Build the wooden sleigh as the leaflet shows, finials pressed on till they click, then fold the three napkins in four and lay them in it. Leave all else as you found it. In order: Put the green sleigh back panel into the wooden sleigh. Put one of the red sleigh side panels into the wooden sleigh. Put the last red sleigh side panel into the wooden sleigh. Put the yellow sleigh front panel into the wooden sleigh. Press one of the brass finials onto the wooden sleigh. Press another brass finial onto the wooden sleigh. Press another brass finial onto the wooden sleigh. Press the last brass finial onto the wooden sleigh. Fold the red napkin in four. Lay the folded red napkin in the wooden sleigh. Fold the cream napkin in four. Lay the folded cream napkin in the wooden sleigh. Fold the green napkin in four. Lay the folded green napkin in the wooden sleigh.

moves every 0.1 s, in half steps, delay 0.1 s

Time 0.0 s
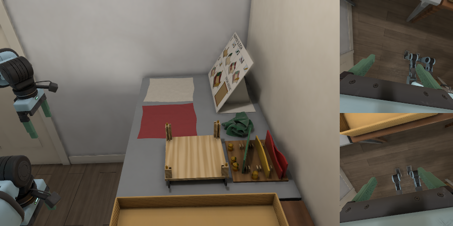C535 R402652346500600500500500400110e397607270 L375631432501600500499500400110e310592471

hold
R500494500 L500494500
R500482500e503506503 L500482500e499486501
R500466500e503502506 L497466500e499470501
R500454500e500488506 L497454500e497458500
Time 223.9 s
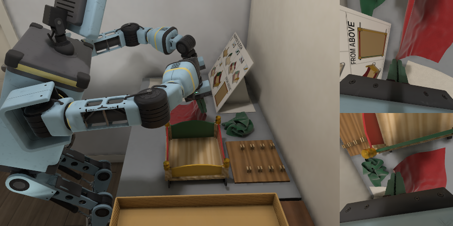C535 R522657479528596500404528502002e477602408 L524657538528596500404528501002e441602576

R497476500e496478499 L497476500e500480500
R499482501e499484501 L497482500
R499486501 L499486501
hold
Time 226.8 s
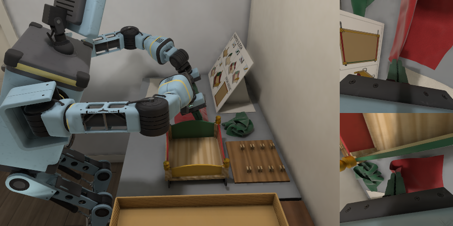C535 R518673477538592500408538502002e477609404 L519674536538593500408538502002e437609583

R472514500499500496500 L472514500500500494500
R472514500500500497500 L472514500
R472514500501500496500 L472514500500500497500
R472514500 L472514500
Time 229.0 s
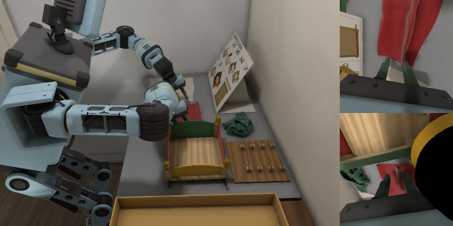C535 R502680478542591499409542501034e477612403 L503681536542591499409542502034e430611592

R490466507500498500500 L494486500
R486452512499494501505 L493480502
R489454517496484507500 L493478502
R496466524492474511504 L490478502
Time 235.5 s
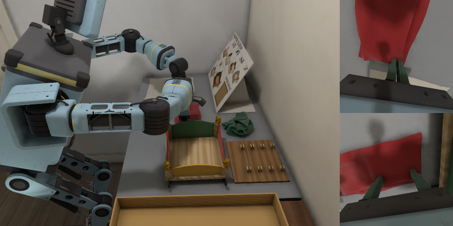C535 R501686489500600500499500400073e477617417 L499687536500600500400500501005e439612580

hold
hold
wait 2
R496500501 L497500500
R492502500 L494500500
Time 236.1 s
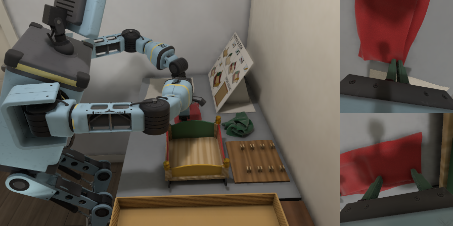C535 R501686489500600500499500400076e477617417 L499687536500600500400500501005e439612581

R487502499499502501500 L492500500
R484502499 L489502500500502500500
R483504500500500500497e501494501 L489506500
R486506500500500500500 L492508500
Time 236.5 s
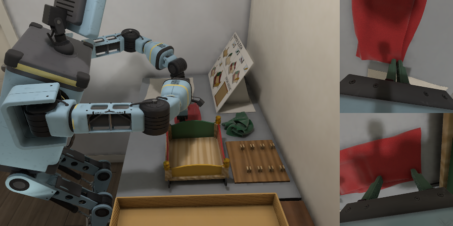C535 R498687489500600500498500400076e477617416 L497687536500600500400500502005e438612582

R492506500 L496508499
R497508500 L499508499
R500506500 L500504500500500500497
hold
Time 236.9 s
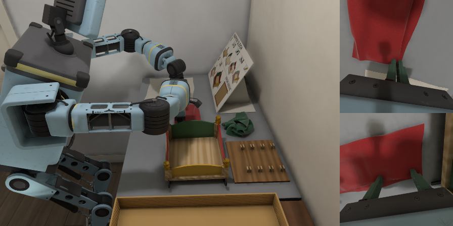C535 R496688489500600500498500400073e477617416 L496688536500600500400500502005e438613582

R500504500500500500503 L500504500500500500506
hold
hold
R500504500499500501497
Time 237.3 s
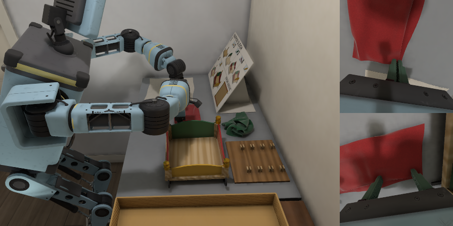C535 R496688489500600500498500400076e477617416 L496688536500600500400500502003e438613582

R500504500499500501490
hold
R500504497500500500509
hold
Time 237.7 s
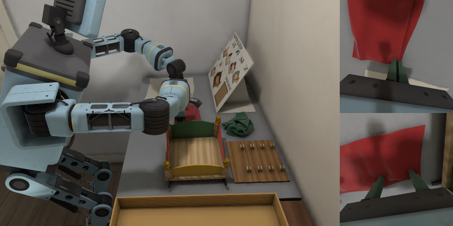C535 R496688489500600500498500400066e477617416 L496688536500600500400500502003e438613582

hold
hold
R501496501 L499494501
R501486501 L499482504500500500505
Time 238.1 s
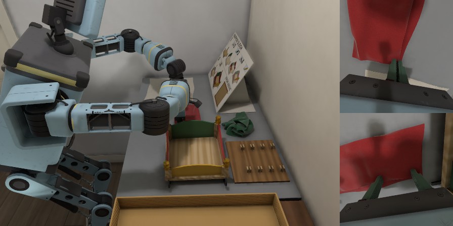C535 R496688489500600500498500400075e477617416 L496688536500600500400500502003e438612582

R503472506 L500466506500498500500
R506462508499498499500 L499454510500498500513
R512462517 L495448517
R517468525 L490450524500500500518
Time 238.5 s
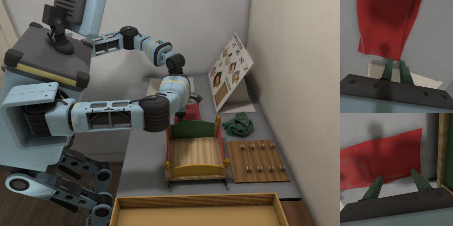C535 R498681491500600499499499400075e477613418 L495679538500600500400500501019e436608585

R520472534 L488454533e482472524
R523476536 L486456534499500501524e478472526
R522478535 L481460537
R523476536 L478464537500500500529
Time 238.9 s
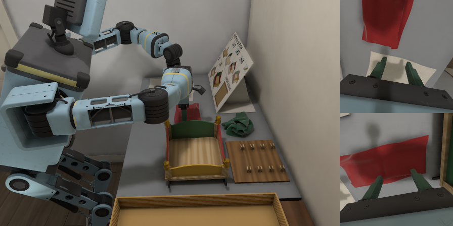C535 R502675498500600499499499400075e476611427 L492669546500600500400500501057e431603591

R520482534 L469480537
R519482532 L465486533500500500519
R516486527 L469492526
R510490518 L480496517
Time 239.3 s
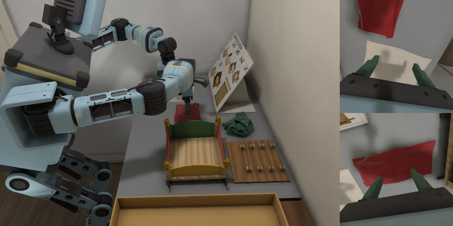C535 R506671505500600499499499400075e474610436 L485666553500600500400500501090e423602598

R506494508 L492500509
L497500503
hold
hold
R500528497501500501506
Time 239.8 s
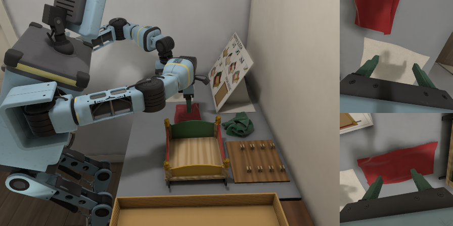C535 R507671506500600499499499400075e473610437 L484666554500600500400500501090e422602599

R499556496501500501507
R499572496
R499564499
R499540499
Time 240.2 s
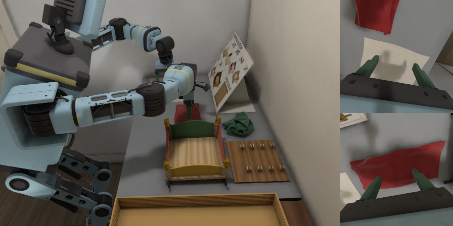C535 R507682506499600500499500400082e473617437 L484666554500600500400500501090e422602599

hold
R500500500
hold
hold
R500504500
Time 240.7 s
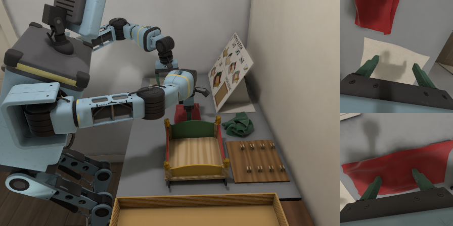C535 R507685506500600500499500400082e472618437 L484666554500600500400500501090e422602599

R500506500
R500508500
R500508500
R500510500
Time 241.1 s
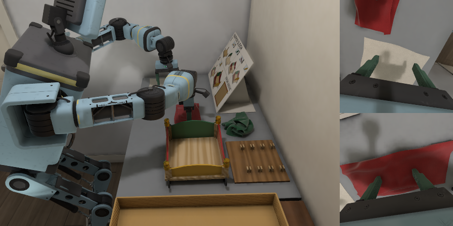C535 R507687505500600500499500400082e472619438 L484666554500600500400500501090e422602599

R500510500
R499508501
R500508500
R500510500
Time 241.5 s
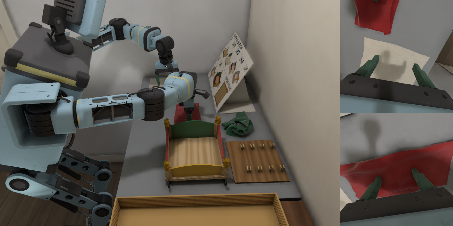C535 R507688506500600500499500400082e472619438 L484665554500600500400500501090e422602599

R499510499500502500490
R499508499500502500490
R500508500499500501490
R500510500
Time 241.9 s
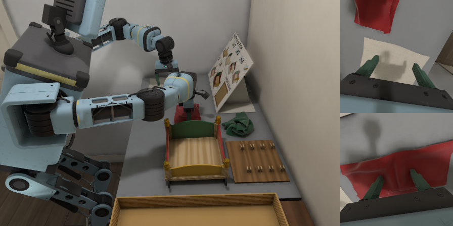C535 R507688506500600500498500400071e472619438 L484666554500600500400500501090e422602599

R499510499500500500491
hold
R499508499499500501503
hold
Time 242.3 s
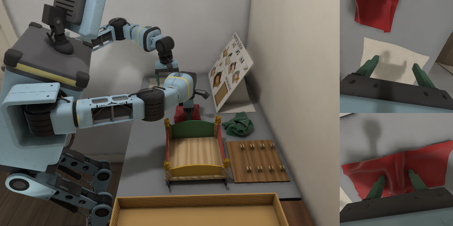C535 R507688506500600500498500400065e472619438 L484666554500600500400500501090e422602599

R500508500500500500490
R500510500500500500490
hold
R499508499
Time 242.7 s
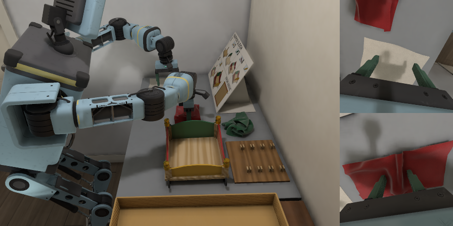C535 R507688506500600501498501400056e472619438 L484665554500600500400500501090e422602599

R499508499499500501490
R499508499499500501490
R499510499
R500510497500500500503
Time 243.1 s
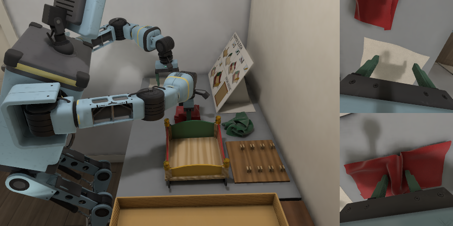C535 R507688506500600500499500400046e472619438 L484665554500600500400500501090e422602599

R500508497500500500493
R500508497499500501490
R499510499
hold
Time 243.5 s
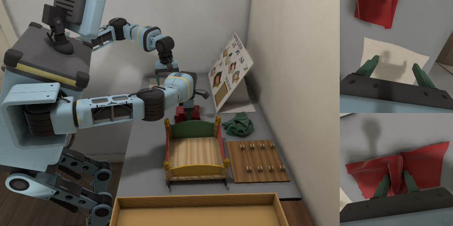C535 R507688506500600500499500400039e472619438 L484665554500600500400500501090e422602599

R499508499500500500490
R499508499500500500490
R501510499499500501504
hold
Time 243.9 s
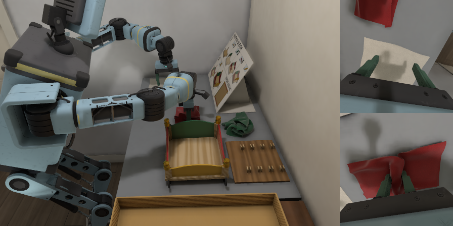C535 R507688506500600500499500400033e472619438 L484665554500600500400500501090e422602599

R499508499500500500490
R499510499500500500490
hold
hold
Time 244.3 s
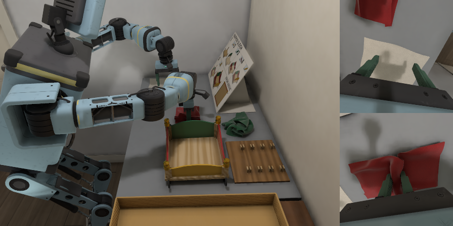C535 R507688506500600501499501400023e472619438 L484665554500600500400500501090e422602599

R500508500499500501490
R500508500499500501490
hold
R500510497500500500503
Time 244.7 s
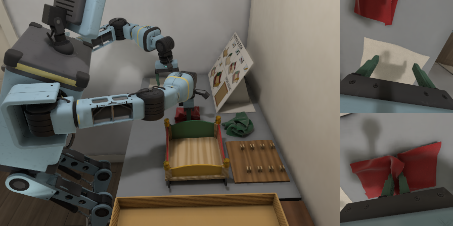C535 R507688506500600500499500400014e472619438 L484665554500600500400500501090e422602599

R499510499500500500494
hold
R499508499
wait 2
R499510499
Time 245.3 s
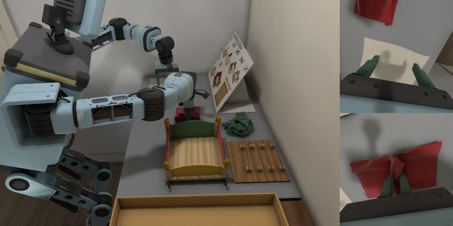C535 R507688506500600500499500400010e472619438 L484666554500600500400500501090e422602599

R500510500500500500503
hold
R499508499499500501495
hold
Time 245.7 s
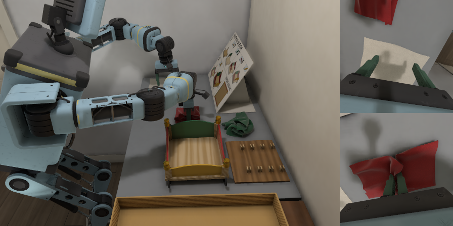C535 R507688506500600500499500400007e472619438 L484665554500600500400500501090e422602599

R500510500
hold
hold
R500508500
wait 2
R500498500
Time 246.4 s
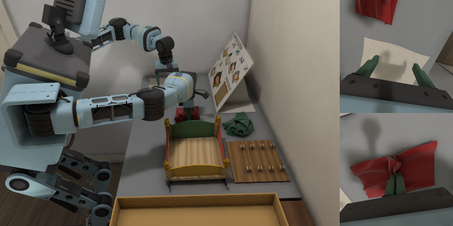C535 R507688506500600500499500400003e472619438 L484665554500600500400500501090e422602599

R500496500
R500486500
R500474500
R500466500
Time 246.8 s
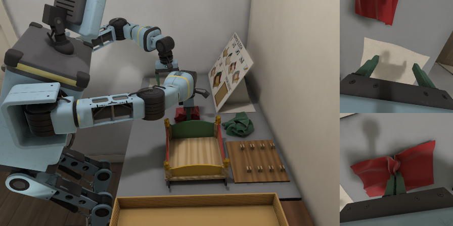C535 R507685506500600500499500400003e472618437 L484666554500600500400500501090e422602599

R500466500500502500500
R500468500
R500468500
R500468500
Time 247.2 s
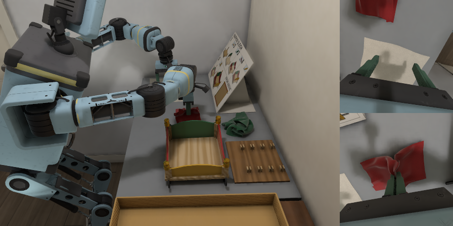C535 R507678506500600500498500400003e473614437 L484666554500600500400500501090e422602599

R500470500
R501476499
R501484499
hold
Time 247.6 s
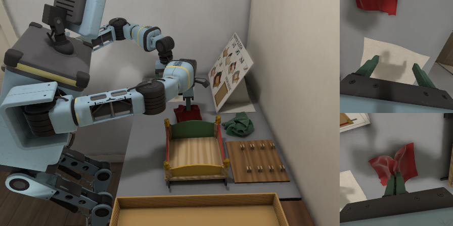C535 R507673505500600500498500400003e473611436 L484666554500600500400500501090e422602599

R499498501
hold
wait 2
R501494499
R500486497
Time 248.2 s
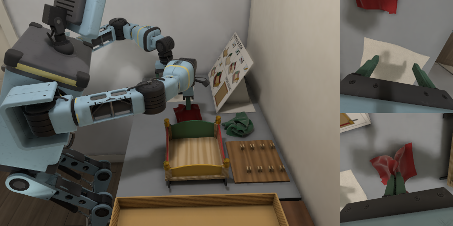C535 R507672506500600500498500400003e473611436 L484666554500600500400500501090e422602599

R500476497
R500470497
R501464496
R501464496503500500500
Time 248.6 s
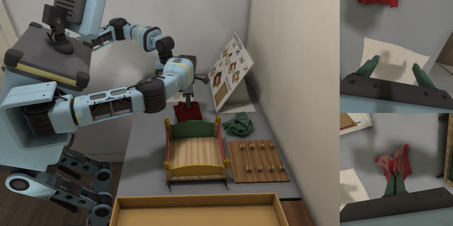C535 R507667505500600500498500400003e474607435 L484666554500600500400500501090e422602599

R503464494
R503462494500500500500
R501464496
R500468497
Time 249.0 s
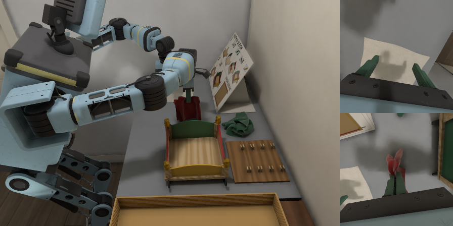C535 R507659504500600501498501400003e474603433 L484666554500600500400500501090e422602599

R500474497
R500482497500498500500
hold
hold
